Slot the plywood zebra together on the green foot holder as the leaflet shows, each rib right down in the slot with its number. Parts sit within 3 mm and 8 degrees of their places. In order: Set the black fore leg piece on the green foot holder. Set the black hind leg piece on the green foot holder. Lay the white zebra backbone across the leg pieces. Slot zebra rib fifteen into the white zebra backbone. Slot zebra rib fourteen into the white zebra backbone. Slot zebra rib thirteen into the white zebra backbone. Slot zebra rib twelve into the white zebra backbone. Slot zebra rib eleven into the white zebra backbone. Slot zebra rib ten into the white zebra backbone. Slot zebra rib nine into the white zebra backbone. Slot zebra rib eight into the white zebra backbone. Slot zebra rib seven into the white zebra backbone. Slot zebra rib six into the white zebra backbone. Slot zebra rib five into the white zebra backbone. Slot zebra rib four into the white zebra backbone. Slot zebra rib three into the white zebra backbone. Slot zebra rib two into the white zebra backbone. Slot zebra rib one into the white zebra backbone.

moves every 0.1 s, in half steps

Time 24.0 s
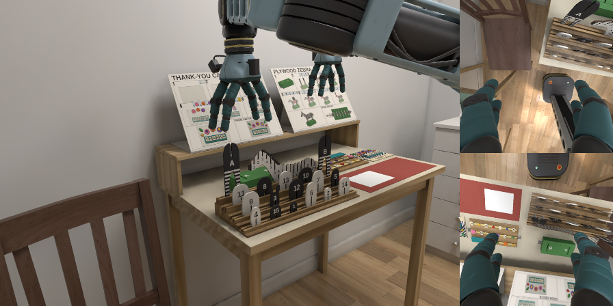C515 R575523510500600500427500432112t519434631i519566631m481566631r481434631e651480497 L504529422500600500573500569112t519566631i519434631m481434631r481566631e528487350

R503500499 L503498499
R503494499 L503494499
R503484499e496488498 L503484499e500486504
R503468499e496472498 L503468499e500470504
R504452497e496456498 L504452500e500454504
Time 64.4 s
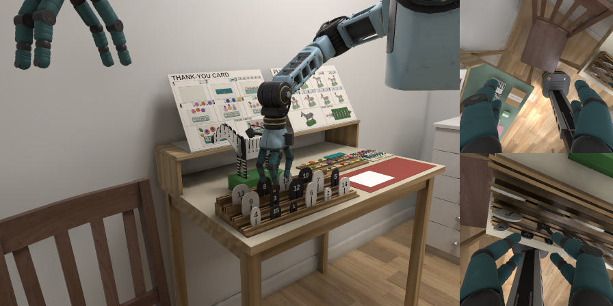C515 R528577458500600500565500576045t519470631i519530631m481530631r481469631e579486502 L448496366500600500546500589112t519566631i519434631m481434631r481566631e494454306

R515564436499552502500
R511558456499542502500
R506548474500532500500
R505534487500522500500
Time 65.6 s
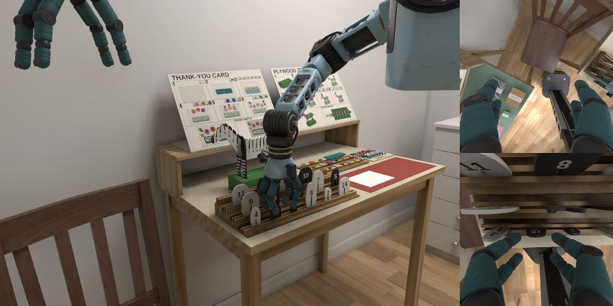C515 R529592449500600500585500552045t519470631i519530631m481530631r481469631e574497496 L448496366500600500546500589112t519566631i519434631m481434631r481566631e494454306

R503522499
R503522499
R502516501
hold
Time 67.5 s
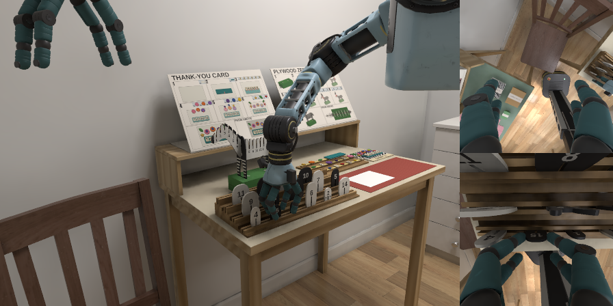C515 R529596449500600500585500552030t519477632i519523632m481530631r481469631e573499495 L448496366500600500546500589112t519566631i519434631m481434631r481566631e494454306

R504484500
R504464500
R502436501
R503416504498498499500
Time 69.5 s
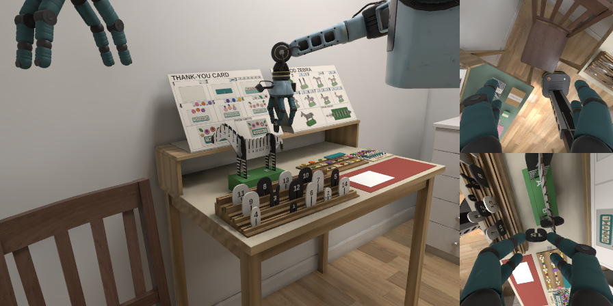C515 R542548527499600499463501593030t519477632i519523632m481530631r481469631e614473509 L448496366500600500546500589112t519566631i519434631m481434631r481566631e494453305

R515498590502454501500e483500503
R512514569503464499500e479504503
R508526542503476499500e479504503
R504530518
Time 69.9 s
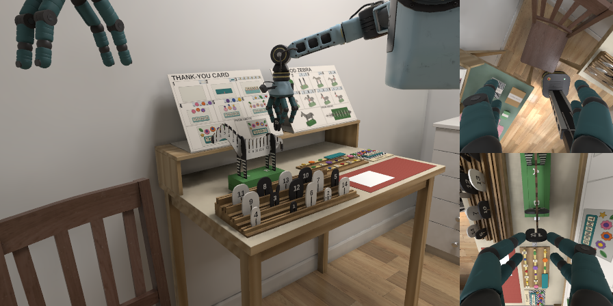C515 R544550539500600499446500584030t519477632i519523632m481530631r481469631e612474509 L448496366500600500546500589112t519566631i519434631m481434631r481566631e494454306

R503522504
hold
hold
hold
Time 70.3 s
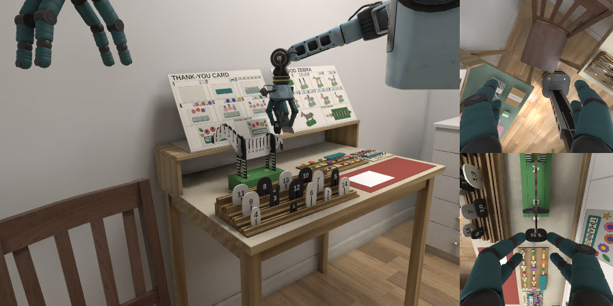C515 R544552539500600500445500583030t519477632i519523632m481530631r481469631e611474509 L448496366500600500546500589112t519566631i519434631m481434631r481566631e494454305

hold
hold
hold
R499498497
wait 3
R502504496502500501500
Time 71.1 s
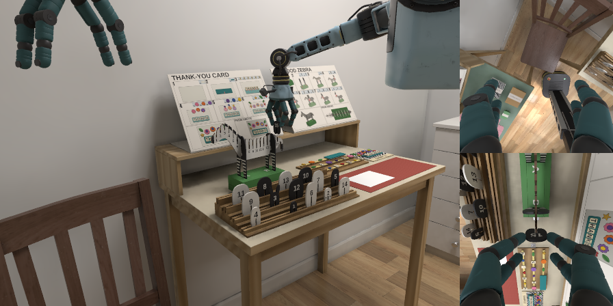C515 R544552539500600500445500584030t519477632i519523632m481530631r481469631e611474509 L448496366500600500546500589112t519566631i519434631m481434631r481566631e494454306

R502510496504500502500
R502518496
R502526496
R501530498
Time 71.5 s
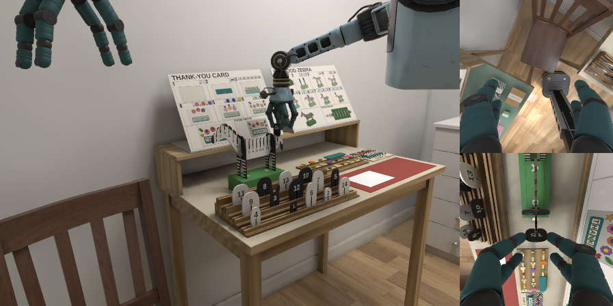C515 R544555539499600501445498584030t519477632i519523632m481530631r481469631e611475509 L448496366500600500546500589112t519566631i519434631m481434631r481566631e494454306

R501532498
R501528498
R501524498
R501520498
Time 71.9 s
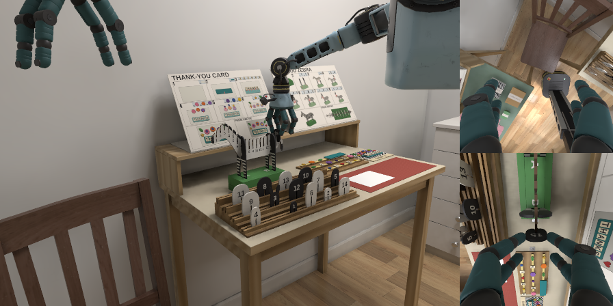C515 R543560539499600501445498584030t519477632i519523632m481530631r481469631e609476509 L448496366500600500546500589112t519566631i519434631m481434631r481566631e494454306

R502520496
R503518499
R503518499
R503516499
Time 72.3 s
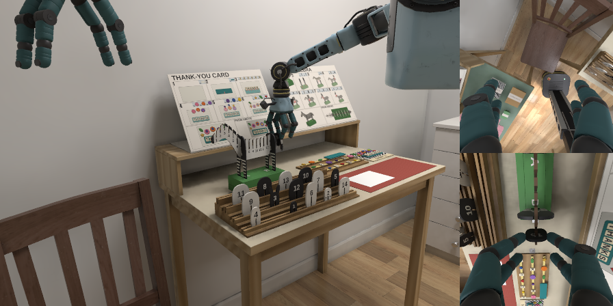C515 R544564539499600501445498584030t519477632i519523632m481530631r481469631e608477509 L448496366500600500546500589112t519566631i519434631m481434631r481566631e494454305

R502512496
R501506498
R501502498
hold
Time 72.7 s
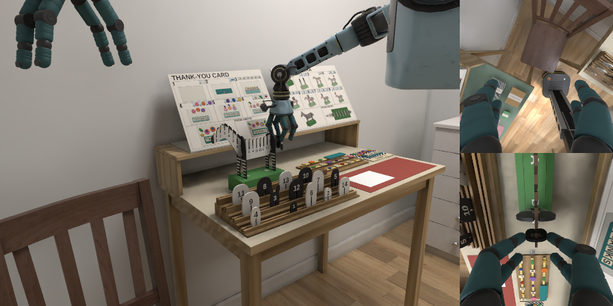C515 R543565539499600501445498584030t519477632i519523632m481530631r481469631e608478509 L448496366500600500546500589112t519566631i519434631m481434631r481566631e494454306

hold
Rt500500499i500499500
Rt500499500i500499500
Rt500498500i500502500m500502500r500498500
Rt500496500i500504500m500505500r500495500
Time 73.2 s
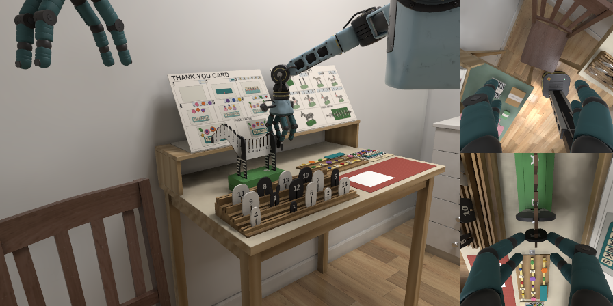C515 R543565539499600501445498584033t519475632i519524632m481531631r481469631e608478509 L448496366500600500546500589112t519566631i519434631m481434631r481566631e494454306

Rt500492500i500508499
Rt500494499m500501500r500499500
Ri500504499m500497500r500503500
Rt500500499i500501500r500504500
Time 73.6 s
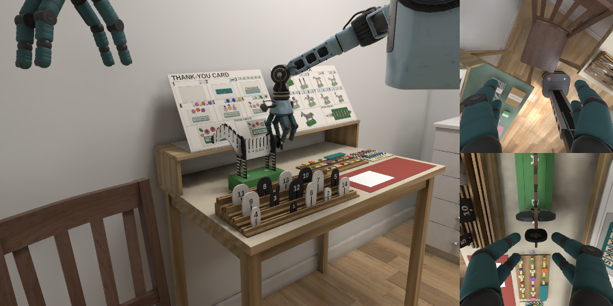C515 R543565539499600501445498584046t519469631i519531631m481533631r481466631e608478509 L448496366500600500546500589112t519566631i519434631m481434631r481566631e494454306

R503488499502502501500t500494500i500506500m500504500r500496500
R504466497m500505500r500495500
R512450486502514501500
R530444463500534500500
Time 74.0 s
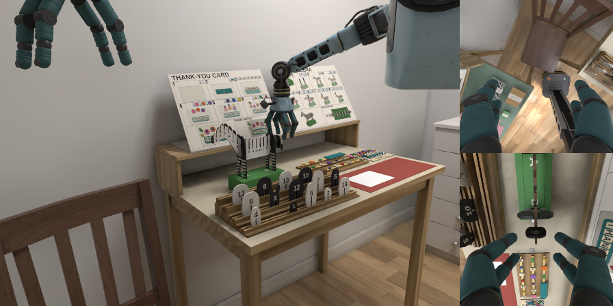C515 R544561539499600502447497585057t519463631i519536631m481536631r481464631e610476509 L448496366500600500546500589112t519566631i519434631m481434631r481566631e494454306

R553462435498556499500
R576490411498574499500
R589520395498584499500
R595540387498590499500
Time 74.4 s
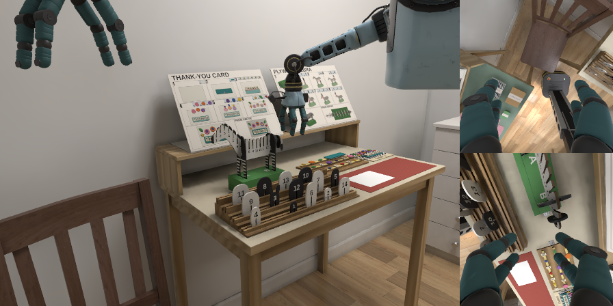C515 R554558526499600503480497598058t519463631i519537631m481537631r481463631e624476507 L448496366500600500546500589112t519566631i519434631m481434631r481566631e494454306

R594552386497592501500
R594560386496592500500
R592564390496590500500
R590566393496588500500e549504473
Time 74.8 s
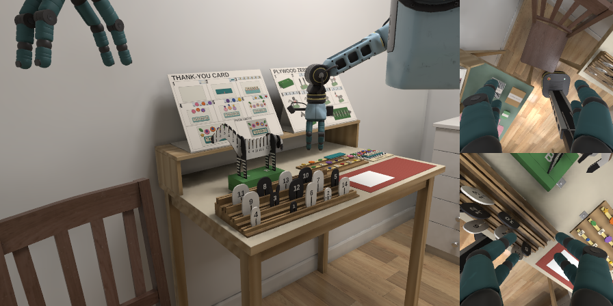C515 R569568508500600502532498595058t519463631i519537631m481537631r481463631e637476502 L448496366500600500546500589112t519566631i519434631m481434631r481566631e494454306

R583564398497584501500
R576560408497576501500
R565554421497568501500
R555548436497558501500e500496500
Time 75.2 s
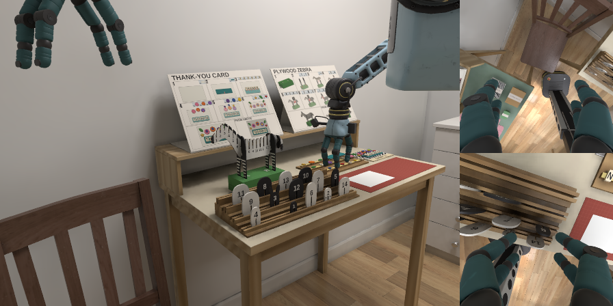C515 R582578493500600501570499572058t519463631i519537631m481537631r481463631e643477499 L448496366500600500546500589112t519566631i519434631m481434631r481566631e494454306

R542540447498546499500e490498506
R531534460498534499500e484500510
R522524475500524500500
R512514486
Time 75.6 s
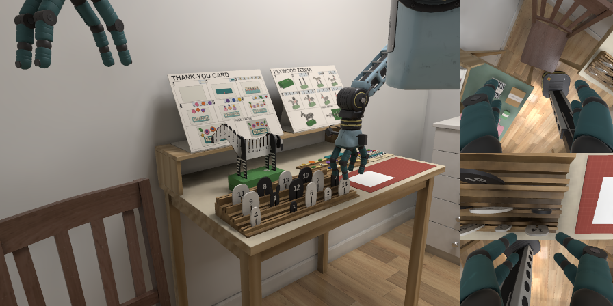C515 R588584486500600500584500554058t519463631i519537631m481537631r481463631e641476500 L448496366500600500546500589112t519566631i519434631m481434631r481566631e494454306

hold
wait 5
R502500501
hold
hold
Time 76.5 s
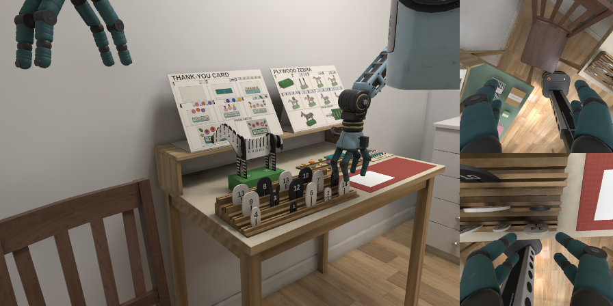C515 R588585485500600500586500552058t519463631i519537631m481537631r481463631e641476500 L448496366500600500546500589112t519566631i519434631m481434631r481566631e494454306

hold
R503510499
R503524499
R503542499
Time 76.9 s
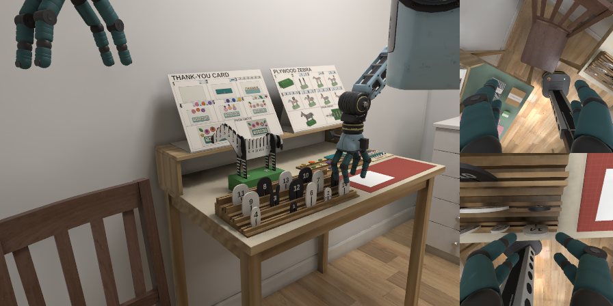C515 R588587485500600500586500552058t519463631i519537631m481537631r481463631e640477501 L448496366500600500546500589112t519566631i519434631m481434631r481566631e494454306

R501550498
R500548500
R501538498
R503522499
